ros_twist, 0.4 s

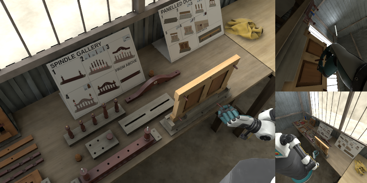R 79 -459 129, 59 -78 22, 73 63 28, 0, tips 18 35 106, 19 54 107, 7 44 67, -10 42 59, -22 41 53. Base. Camera 416 127 1051, 3 -57 -82, -100 -5 0

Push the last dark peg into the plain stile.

twist: {linear: {x: -0.007, y: 0.001, z: 0.001}, angular: {x: 0.00, y: -0.01, z: 0.00}}
gripper: {position: 0.000}
thumb: {thumb_x: 0.000, thumb_y: 0.000, thumb_z: 0.000}
index: {index_x: 0.000, index_y: 0.000, index_z: 0.000}
middle: {middle_x: 0.000, middle_y: 0.000, middle_z: 0.000}
ring: {ring_x: 0.000, ring_y: 0.000, ring_z: 0.000}
little: {little_x: 0.000, little_y: 0.000, little_z: 0.000}
cmd_vel: {linear: {x: -0.099, y: -0.065}, angular: {z: -0.322}}
